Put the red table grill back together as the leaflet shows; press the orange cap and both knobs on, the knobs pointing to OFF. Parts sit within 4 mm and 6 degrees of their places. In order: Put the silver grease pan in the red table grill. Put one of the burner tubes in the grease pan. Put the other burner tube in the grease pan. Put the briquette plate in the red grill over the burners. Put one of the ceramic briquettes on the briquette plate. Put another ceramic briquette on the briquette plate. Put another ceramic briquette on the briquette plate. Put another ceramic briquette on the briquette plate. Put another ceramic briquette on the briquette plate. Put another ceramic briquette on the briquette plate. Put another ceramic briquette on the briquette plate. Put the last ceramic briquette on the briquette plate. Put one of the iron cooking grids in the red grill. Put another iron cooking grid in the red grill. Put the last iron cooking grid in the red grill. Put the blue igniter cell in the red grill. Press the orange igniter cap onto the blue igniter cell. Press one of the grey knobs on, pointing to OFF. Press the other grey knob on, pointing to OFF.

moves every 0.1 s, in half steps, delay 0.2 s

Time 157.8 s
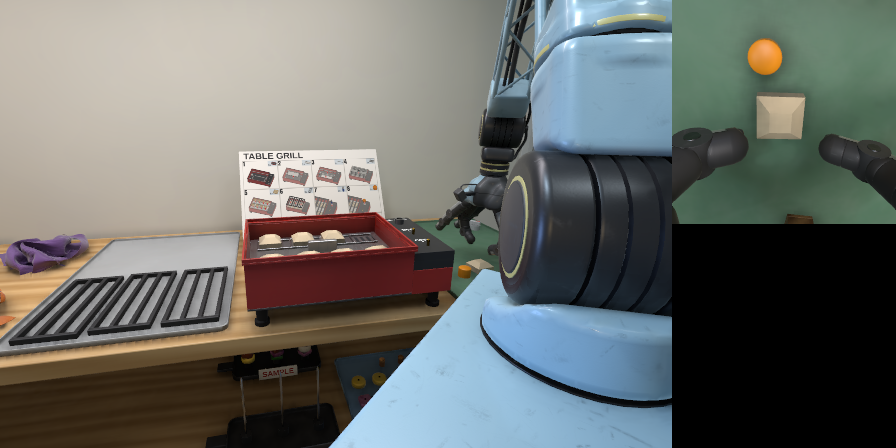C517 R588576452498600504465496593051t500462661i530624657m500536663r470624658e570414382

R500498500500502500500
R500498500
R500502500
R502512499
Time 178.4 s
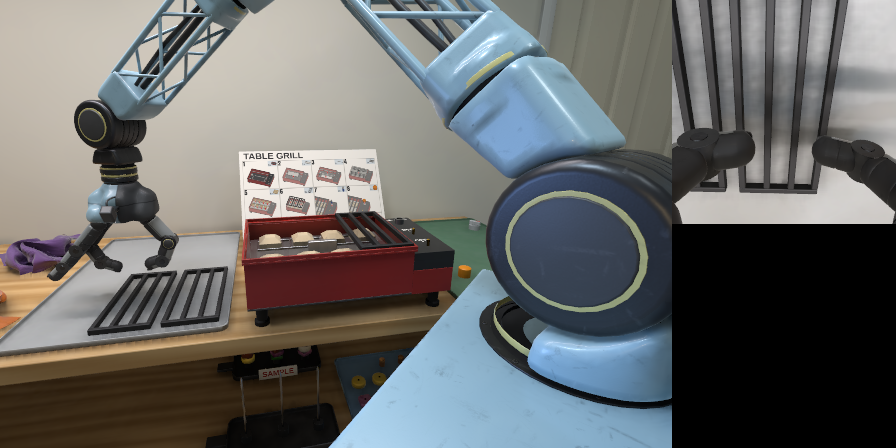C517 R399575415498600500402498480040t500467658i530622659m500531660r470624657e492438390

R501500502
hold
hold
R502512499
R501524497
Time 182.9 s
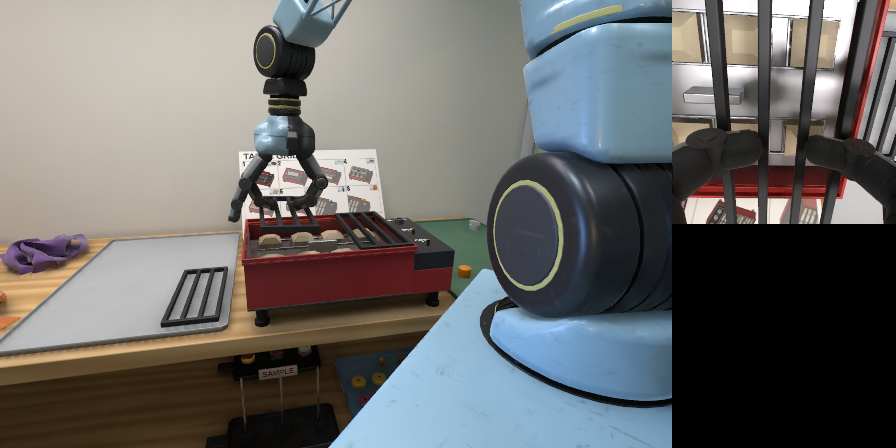C517 R480544423496600499402496480030t500472659i530595676m500525661r470595677e546403356

R538520503
R516516502t500519488m500473484
R504508500
R500500500
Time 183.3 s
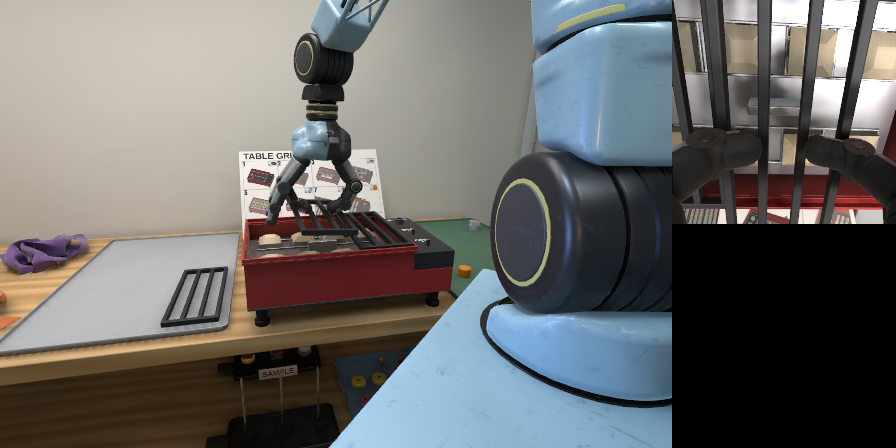C517 R492548424496600499402496480030t500472659i530595676m500525661r470595677e548402356

hold
hold
hold
R499502498500502496500
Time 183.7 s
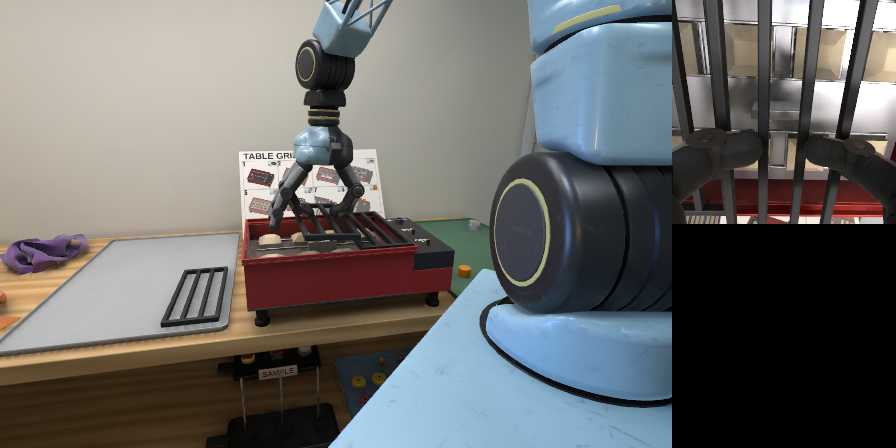C517 R492549424497600499402497480030t500472659i530595676m500525661r470595677e548403356

R499508498502502490500
R499514498
R499522498t500515491m500479489
R500522500501500497500t500505497m500492497
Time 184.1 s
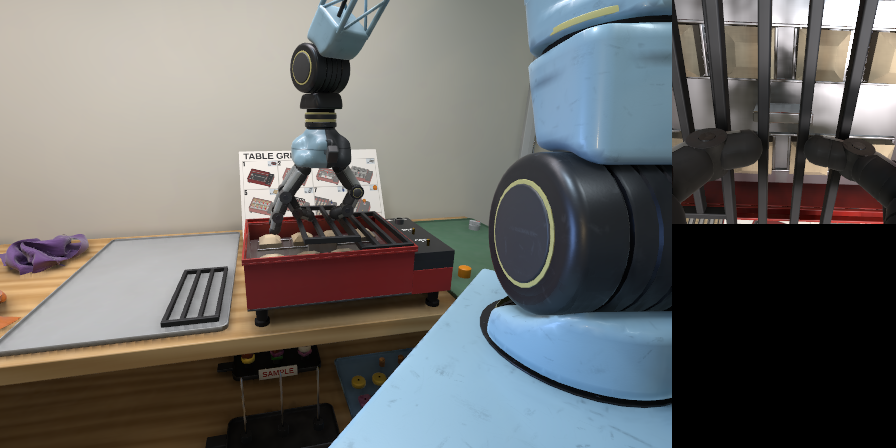C517 R492551424501600500402501481030t500472659i530595676m500525661r470595677e547403358

R500516500t500499500m500501500
R500508500
R502506499t500496501i500510495m500505501r500510495
R500506500t500495500i500517491m500506500r500517491
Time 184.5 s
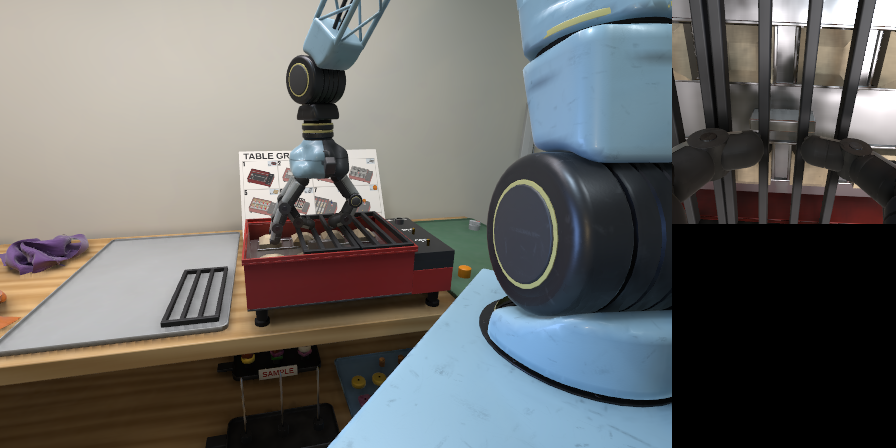C517 R492555424502600500402503481028t500472659i530595676m500524660r470595677e546404362

Ri500517490r500519489
Rt500498499i500516489m500506501r500516489
Ri500513490r500512491
Ri500510493m500501500r500509492
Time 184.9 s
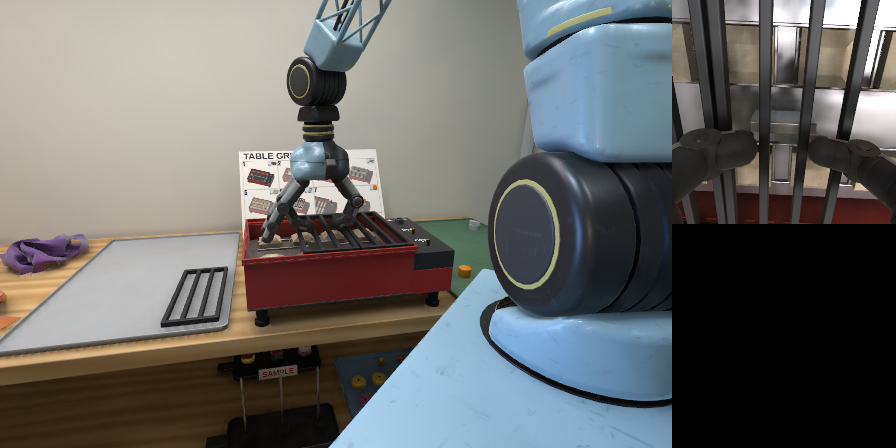C517 R492556424502600500402502481038t500468658i530614665m500529660r470615665e546405362

Ri500506495m500499500r500506495
Rt500499500m500501500r500503497
R500492500m500501500r500504496
R496482500
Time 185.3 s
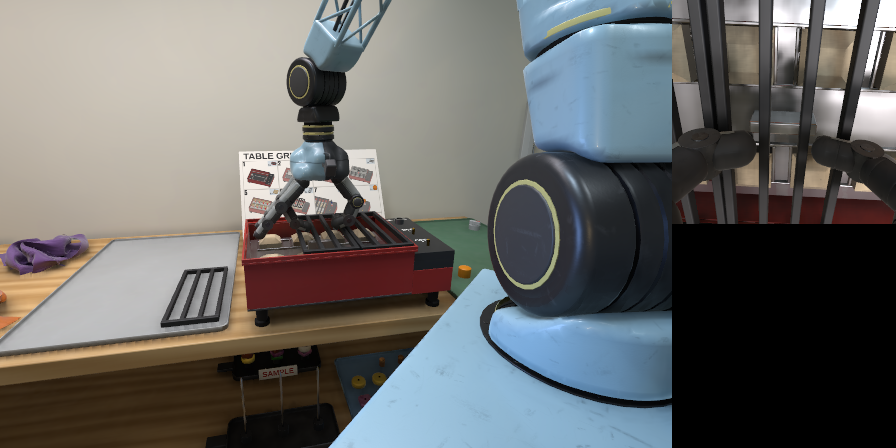C517 R492556424502600500402502481039t500468658i530624658m500530660r470622659e546405362

R480472498r500504496
R458468499e498500496
R431470497499500503500
R411476497m500499500
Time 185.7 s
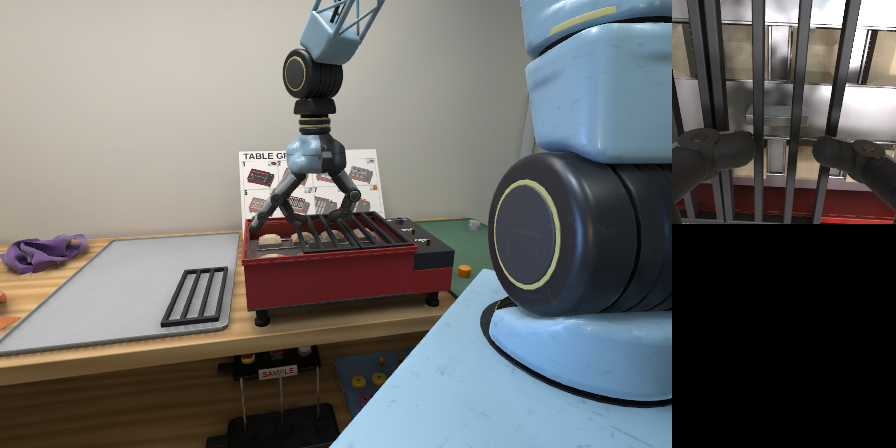C517 R488550423502600500402502481041t500467658i530624657m500531660r470622660e546404360

R400482495499498503500
R395486495
R398490496
R397494494499500503500
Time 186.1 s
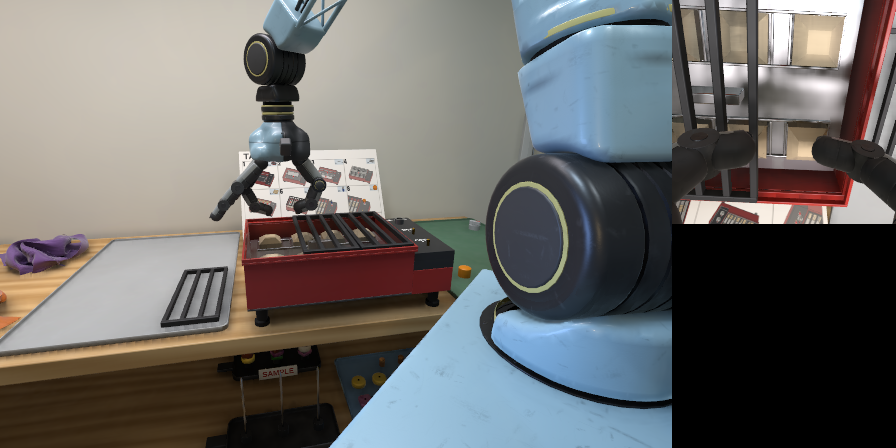C517 R468546422501600500402501480040t500467658i530624657m500530660r470622660e540407366

R397504494500500504500
R400514495
R404532496
R411550497500500504500
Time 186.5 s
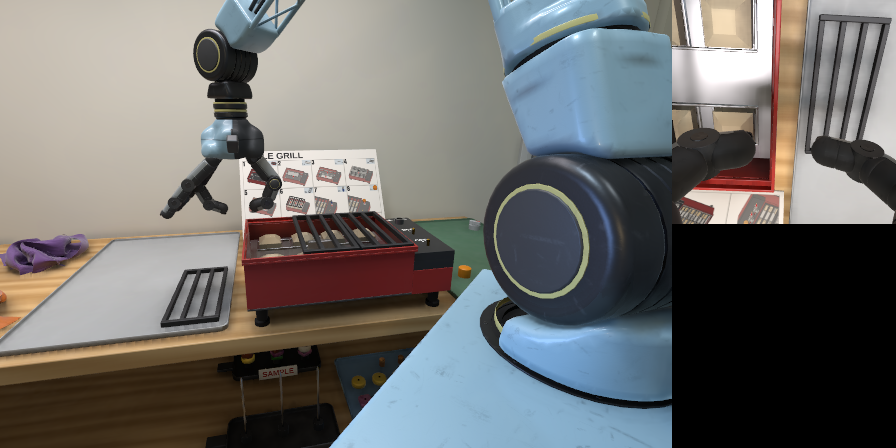C517 R446547421500600499402500480040t500467658i530624657m500530660r470622660e530412375

R429570496
R449582498
R467586499
R480580500502500504500
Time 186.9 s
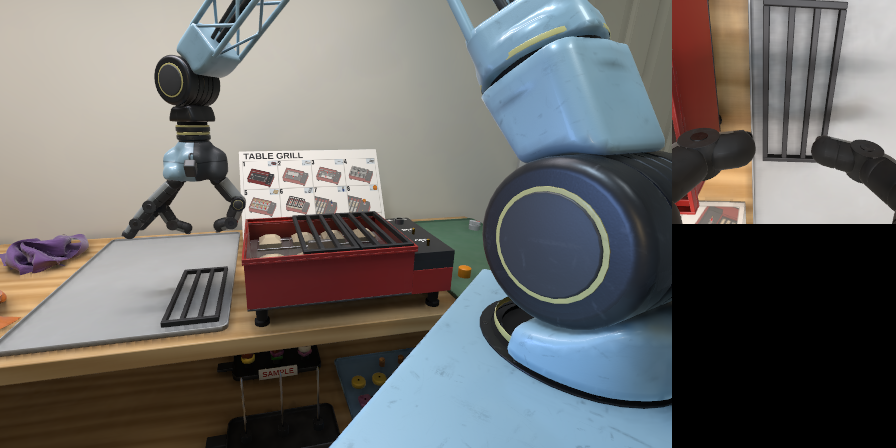C517 R430561421499600499402499480040t500467658i530624657m500530660r470622660e517421385

R493562499
R500540500e492518521
R502522499e497510514
R501510502
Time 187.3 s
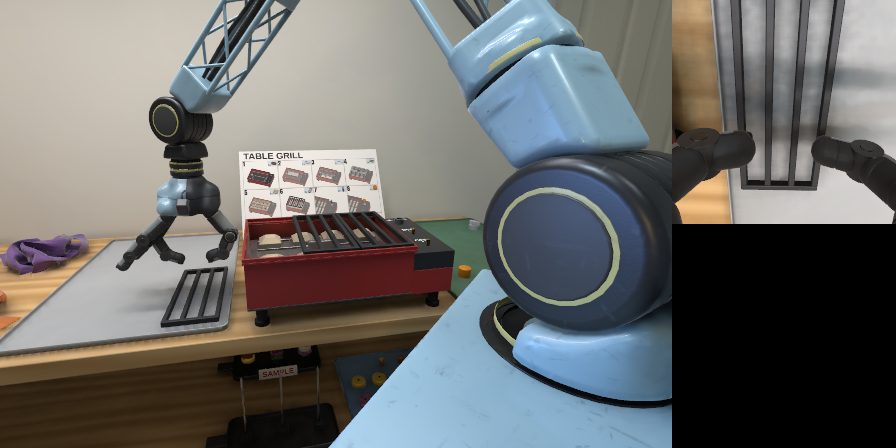C517 R428574420498600499402498480040t500467658i530624657m500530660r470622660e511428391

hold
hold
hold
hold
R500512500
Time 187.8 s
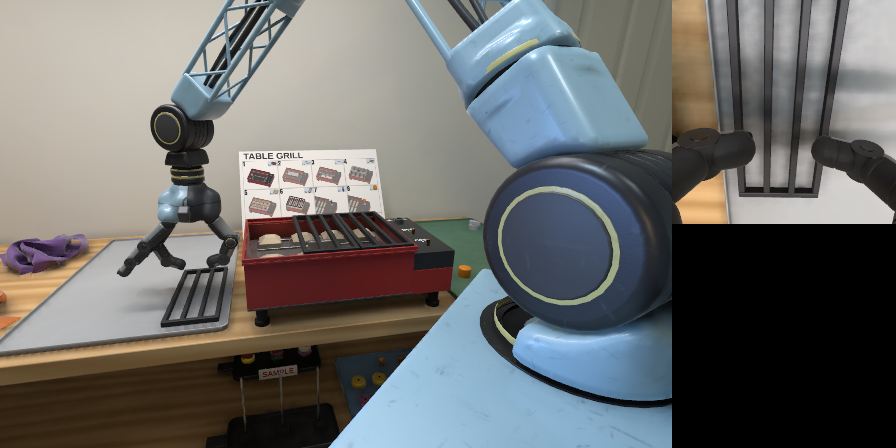C517 R428575420498600500402497480040t500467658i530624657m500530660r470622660e510428391

R500526500500498500500
R499544498
R499554498
R499548498
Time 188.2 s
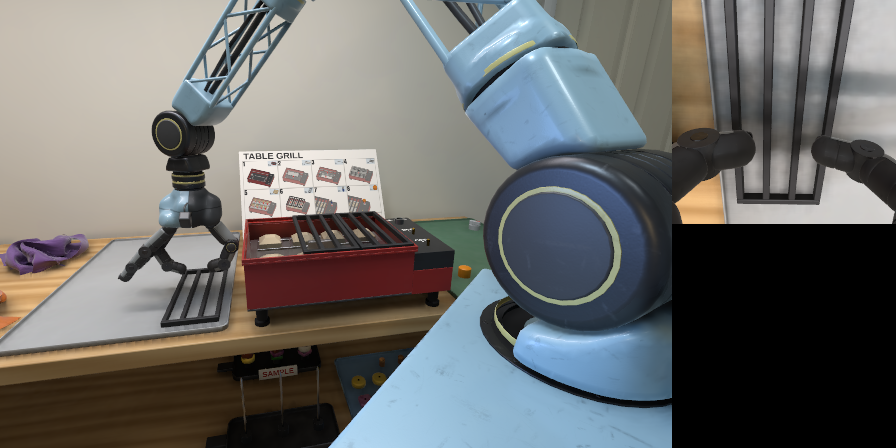C517 R428581420498600499402498480040t500467658i530624657m500530660r470622660e508431393

R502536499t500502500m500498500r500503497
R502520499t500506500m500495500
R500512500t500509500m500492500
Rm500497500
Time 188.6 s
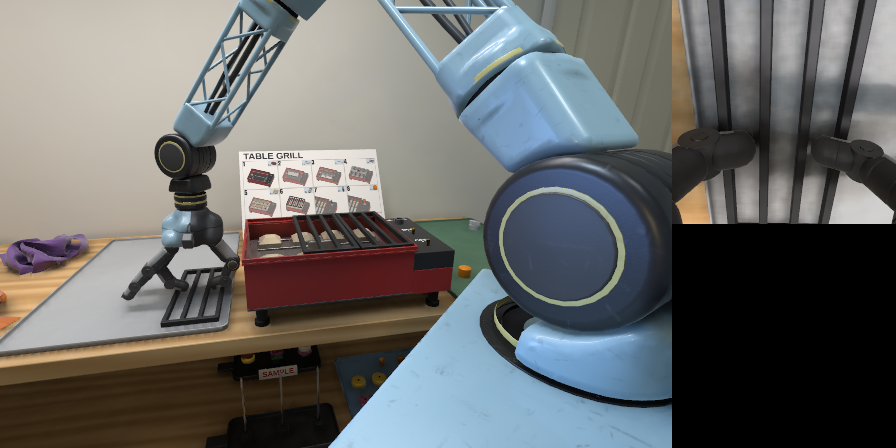C517 R428589420498600499402498480036t500469658i530624657m500528660r470621660e505434396

Rt500502499i500498502m500493497r500502498
Rt500508495i500494505m500482490r500499501
Rt500514492i500493506m500472484r500495504
Rt500515492i500492506r500493505
